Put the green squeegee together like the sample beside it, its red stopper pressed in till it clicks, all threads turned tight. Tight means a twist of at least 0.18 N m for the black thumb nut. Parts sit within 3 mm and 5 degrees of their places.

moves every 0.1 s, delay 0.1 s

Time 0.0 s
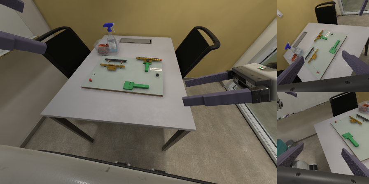C550 R536558300417552521544537582128e615579242 L439518315544562565556538426128e363531251

hold
B500500504
B500500513
B500500527
R499500500 L499500500 B500500540
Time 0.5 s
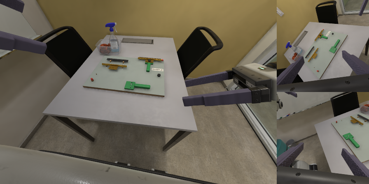C550 R536558300417552521544537582128e616579240 L439518314544562565556538426128e363531253

B500500551
L499500499 B500500560
B500500567
R499500500 B500500572
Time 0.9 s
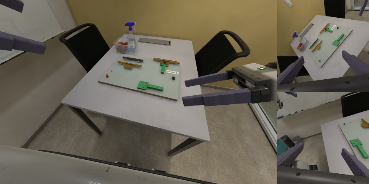C550 R536558300417552521544537582128e616579239 L439518314544562565556538426128e364531255

B500500575
B500500574
B500500571
L500500500 B500500566
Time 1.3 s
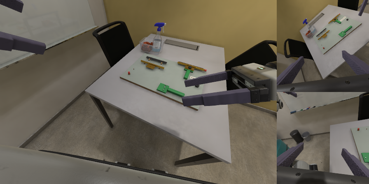C550 R536558300417552521543537582128e616579239 L439518314544562565556538426128e364532255

B500500558
B500500548
R501500500 B500500537
B500500525
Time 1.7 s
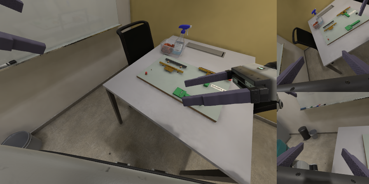C550 R536558300417552521543537582128e616579240 L439518314544562565556538426128e364532254

R501500500 L501500501 B500500511
R501500500 B506500501
B518500495
L501501502 B533500492
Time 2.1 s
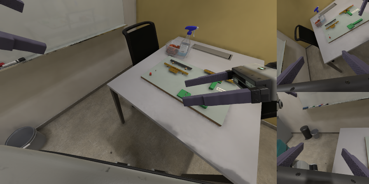C550 R536558300417552521544536582128e615580242 L439518315544562565556538426128e363531251

B545500490
B554499488
B558499487
B558499487
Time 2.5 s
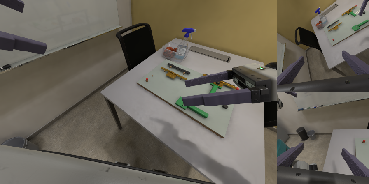C550 R536558300417552521544536582128e615579239 L439518314544562565556538426128e362531248

B553499488
B545500490
B533500492
B519500495
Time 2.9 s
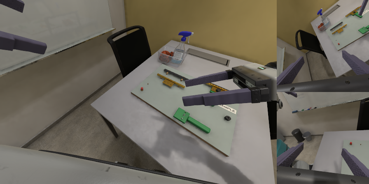C551 R536558299417552521544537582128e615579240 L439518314544563564556537426128e362531249

R500499498
hold
hold
hold
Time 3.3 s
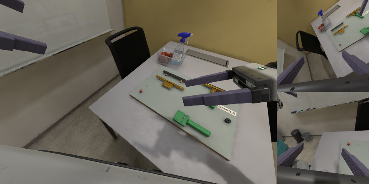C550 R536558300417552521543537582128e616579242 L439518314544562565556538426128e363531252

hold
hold
hold
R500500501
R498500502500499500500
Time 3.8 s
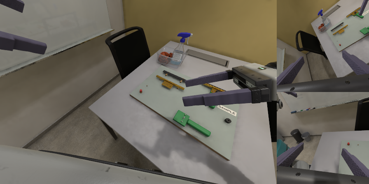C550 R536558300417552521544537582128e615579242 L439518314544562565556538426128e363531251

R496500505500498500500e502496504
R495500509501498501500e503492505
R494500512501497501500e502492508
R492501514501496500500e502490511
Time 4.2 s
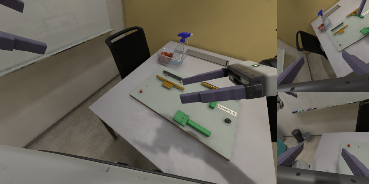C550 R534558302416551519541536584128e616578243 L439518314544562565556538426128e363531251

R490502518502497500500e502487513
R491505522502497500500e503485513
R492507525502497499500e504483513
R494510528502498498500e504480514
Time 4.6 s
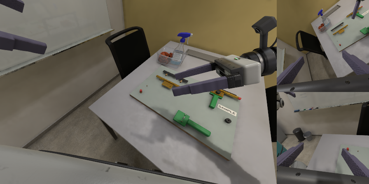C550 R530559311415551515536534587128e617572249 L439518314544562565556538426128e363531251

R496513531502500497500e504479513
R500517535503501496500e504478512
R506520537504502495500e504476511
R512523539504504494500e505475509
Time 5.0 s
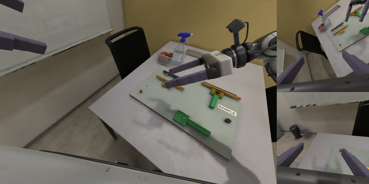C550 R529566325418555516537530588128e618563255 L439518314544562565556538426128e363531251

R519524541504505492500e505473508
R526524541505506491500e504474507
R534524541506507490500e504475504
R540523540507508489500e504475503
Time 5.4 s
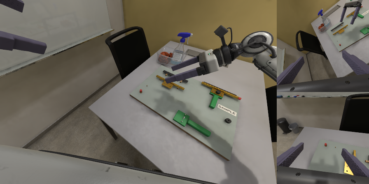C550 R538576343426563525546519587128e620552259 L439518314544562565556538426128e363531251

R546520538507508489500e504477501
R550517534507508489500e504478500
R551513529506508489500e504479498
R550509525506508489500e503481499
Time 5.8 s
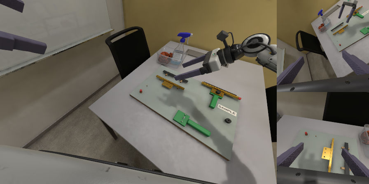C550 R559585358441571539557502582128e621542260 L439518314544562565556538426128e363531251

R547506521506507489500e503484497
R543504517505505491500e502487499
R536502513504504493500e502490499
R527500510503504494500e501493498
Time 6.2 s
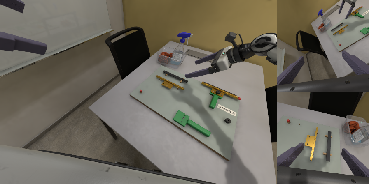C550 R579587367455574549563487577128e622535260 L439518314544562565556538426128e363531252

R517499506502503496500e500494500
R508500502
hold
R500500500
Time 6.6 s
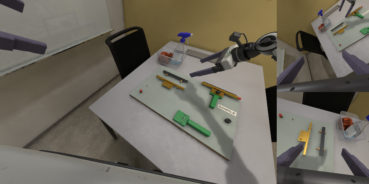C550 R585587369460575552565483574128e623533259 L439518314544562565556538426128e363531251

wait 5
R499500499
hold
R500500500
hold
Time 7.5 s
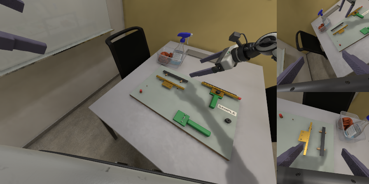C550 R585587369460575553565483574128e623533259 L439518314544562565556538426128e363531251

hold
L500500501
L500500503499499498500
L499501505498499496500
L499502508498499494500
L499502511497498492500
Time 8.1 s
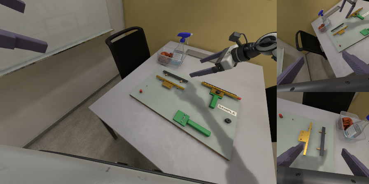C550 R585587369460575552565483574128e623533259 L439518316545562564557535426128e363532252

L499503514496497490500e502513508
L500505517494497489500e503516512
L501506520494497487500e505518513
L504508523493497486500e506518514
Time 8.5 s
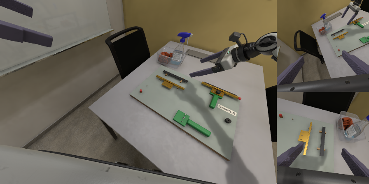C550 R585587369460575552565483574128e623533259 L439519322552559562564521426128e364538255

L506511525491497486500e507521517
L509513527491497486500e510521520
L514516529490497486500e512522522
L520518530489498486500e515521525
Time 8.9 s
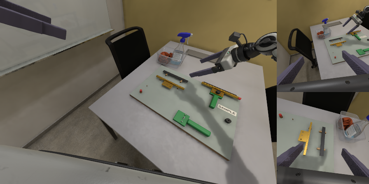C550 R585587369460575552565483574128e623533259 L442524332561555557569497428128e367546262

L526520531488498486500e518520527
L532523531487499488500e520518528
L539526529487500490500
L546528527487500492500
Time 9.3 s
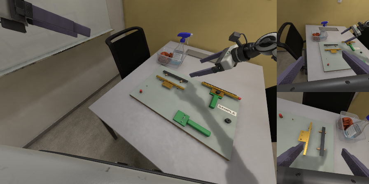C550 R585587369460575552565483574128e623533259 L453533346571552548567470432128e375555274

L553529524487501494500e528510531
L559530519488502496500e530505531
L562531514489502499500e532502530
L565532510490502501500e535499530
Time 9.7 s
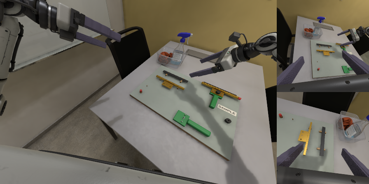C550 R585587369460575552565483574128e623533259 L476546356577553536562451439128e388559288

L566532505492502504500e535495528
L564533501493502506500e537493526
L561533498495502507500e537489524
L557533495498502509500e537486521
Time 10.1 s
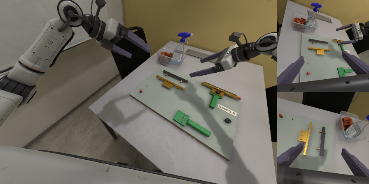C550 R585587369460575552565483574128e623533259 L504560359575562525563446444128e404557301

L552532494500501511500e536484518
L546531493502501511500e536482516
L539531495503501511500e535482513
L533528497505501511500e533481510
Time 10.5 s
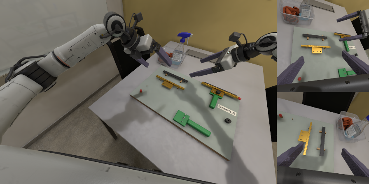C550 R585587369460575552565483574128e623533259 L527574356564573522569456443128e420550310

L527525498507500511500e530482507
L521522500507500511500e528482505
L516519503508500510500e527481504
L513516506508500509500e524482502
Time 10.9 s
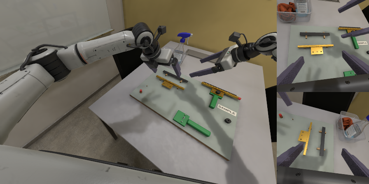C550 R585587369460575552565483574128e623533259 L540586355551581528575474439128e434542313

L509512506508500508500e522485501
L507509506508500507500e517487500
L505507506507500506500e513490499
L503505506505500504500e511490499
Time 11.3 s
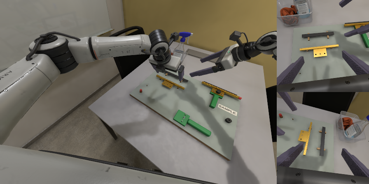C550 R585586369460575552565483574128e623533259 L544591358541583539577491437128e444534313

L502504505504500503500
L501502504503500502500
L501501502
hold
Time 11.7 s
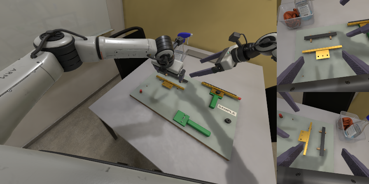C550 R585587369460575552565483574128e623533259 L545594360537582544577499437128e448533313

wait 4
L500500499
hold
hold
R500502502500500500487 L502509505501500501488
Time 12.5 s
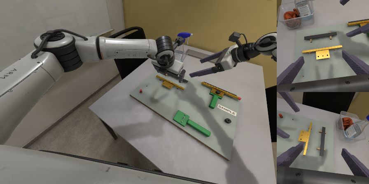C550 R585587369460575552565483574128e623533259 L546594360537582544578499437128e448533313

R500505504500499499460 L505518510501500501476
R500510506500499500460 L507523511
R499514509500499500460 L507522512500500500464
R498517510500498500460 L507521512
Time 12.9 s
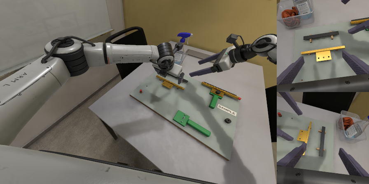C550 R585590371460575552564483575098e622534261 L548601364536582545578501437123e451536312

R496519512500498500460 L506520511
R494522513500499500471 L503513506
R492523514 L501504502501500500500
R490524513
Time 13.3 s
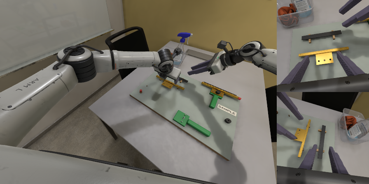C550 R583599376458575551562483576040e617539266 L550608368536582545577501437092e456541311

R490523513500500499500
R492518511
R494512507
hold
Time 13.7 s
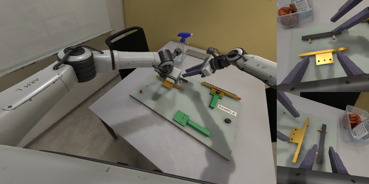C550 R579608381459576551562482577040e610544272 L550608368536582545577501437092e456541311

R500501501
hold
hold
R499504501 L501504501500500500497
R498509503500500500495 L502509502500500500493
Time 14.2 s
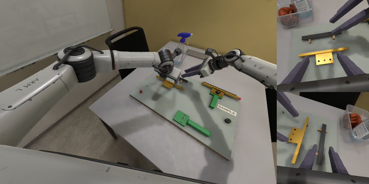C550 R579609382459576551562482576040e609545273 L550608368536582545577501437092e456541311

R495517505 L504517504
R495522506 L505522506500499500492
R495523506500500501500 L505523506
R496519506 L505519505
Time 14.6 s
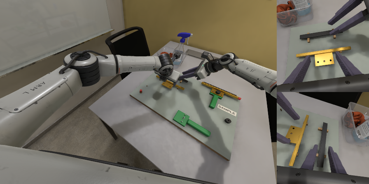C550 R577615383459576551562483577035e606548276 L551615369535582545578501437084e460545310

R497512504 L503513503
R498507502 L502507502
R499503501
L500501500
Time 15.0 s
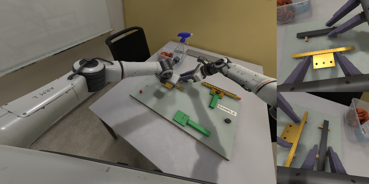C550 R575621385458575551562483577035e601552278 L553621371535582545578501437084e463549308

hold
hold
hold
R500500500500500500465 L500500500500500500460
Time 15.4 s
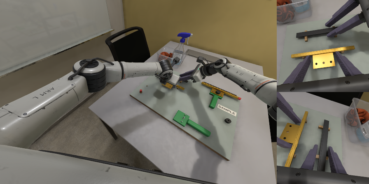C550 R575622385458575551562483577035e601552278 L553621371535582545578501437084e463549308

L500500500500500500460
L500500500500500500460
hold
L500500500500500500460
L500500500500500500490
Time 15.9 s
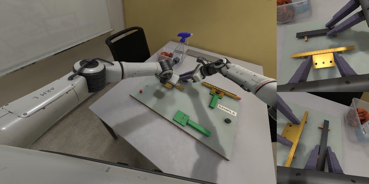C550 R575622385458575551562483577022e601552278 L553621371535582545578501437069e463549308

L500500500500500500490
L500500500500500500490
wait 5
R501489500 L500491500
R501477498 L499482500
R502471490 L495476500
